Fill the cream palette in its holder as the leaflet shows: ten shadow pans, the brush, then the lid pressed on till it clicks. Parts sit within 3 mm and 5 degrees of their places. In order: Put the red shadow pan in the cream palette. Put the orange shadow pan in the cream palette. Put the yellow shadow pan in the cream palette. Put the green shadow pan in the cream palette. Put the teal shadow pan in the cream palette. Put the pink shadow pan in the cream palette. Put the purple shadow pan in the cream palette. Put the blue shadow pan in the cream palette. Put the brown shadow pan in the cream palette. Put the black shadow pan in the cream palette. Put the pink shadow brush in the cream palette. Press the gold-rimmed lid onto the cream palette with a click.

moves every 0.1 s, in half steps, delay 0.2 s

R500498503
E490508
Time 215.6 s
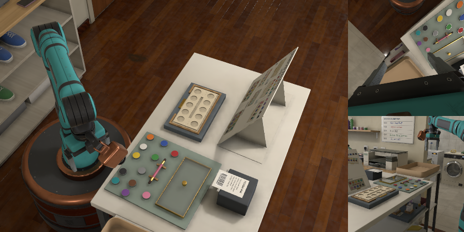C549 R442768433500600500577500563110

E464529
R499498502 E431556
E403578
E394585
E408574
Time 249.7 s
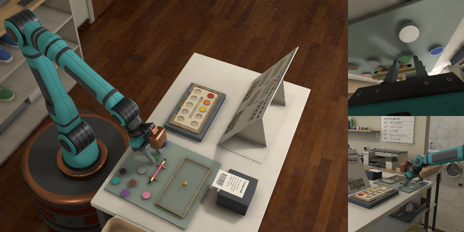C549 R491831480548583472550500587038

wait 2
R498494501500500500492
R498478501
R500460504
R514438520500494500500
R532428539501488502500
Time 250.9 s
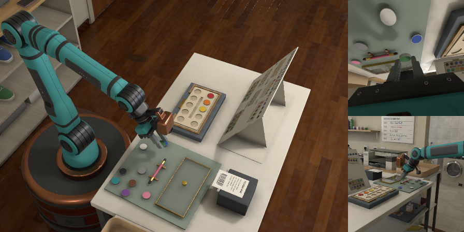C549 R501818491549585478538502592028

R589498603504466507500
R589500604504466507500
R586500602504466507500
R582506598503466506500
R575510590503470506500
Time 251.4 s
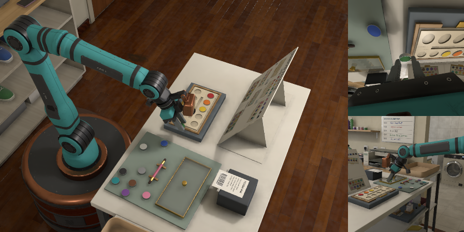C549 R520817513547588492514502599028

R557518568502476504500
R537520545502484502500
R518516522
hold
hold
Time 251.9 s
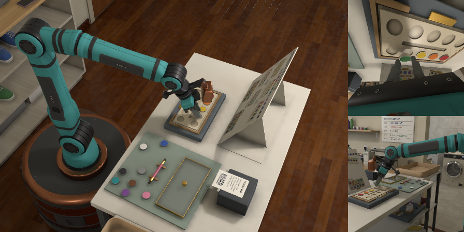C549 R534821528544590501496501600028

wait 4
R496498500
hold
hold
hold
R500504502
R502510502
R502514502
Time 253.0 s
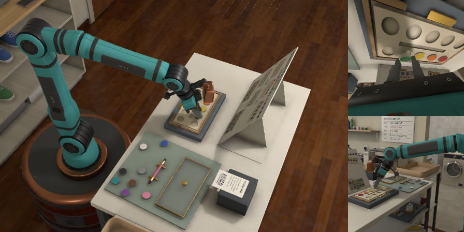C549 R534821529544590502495500600028

R500512502
R498506502500500494500
R498502500501500488500
R496500500501500482500
R496500500501500480500
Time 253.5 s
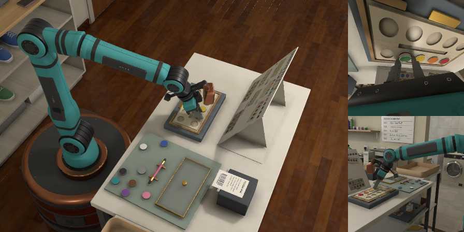C549 R535824529547588502495500600028

hold
R498496500500500492500
hold
hold
hold
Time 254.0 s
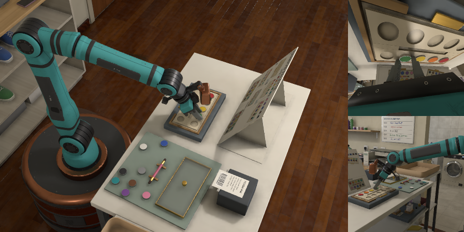C549 R535825529555584502495500600028

R498498502500500500510
hold
hold
hold
R496488498
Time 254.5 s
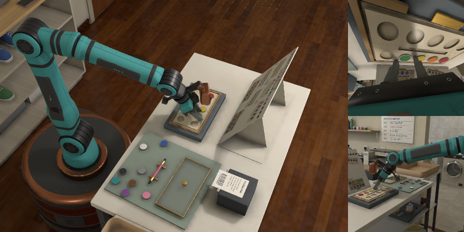C549 R535825529554584502495500600038

R492468496500502500500
R475456481500508500500
R448458454500518500500
R421470427500526498500
R403482411500532498500
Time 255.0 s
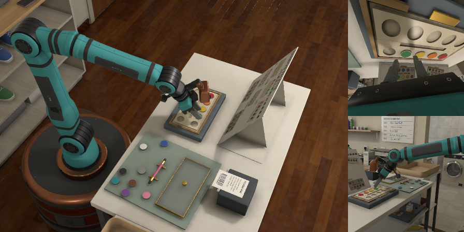C549 R532819526554584500499500600038

R395492406500536500500
R394498403498536500500
R393500402498536500500
R393500403498536500500
R393498403498538500500
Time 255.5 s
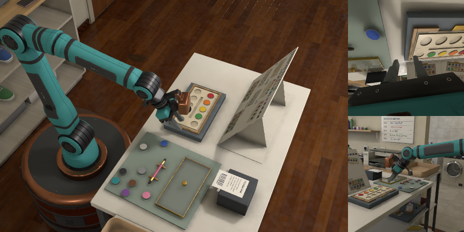C549 R510817506554583487524500597038

R392498401498538501500
R393498401498538501500
R392500403498538501500
R393500404498536501500
R392498403498536501500
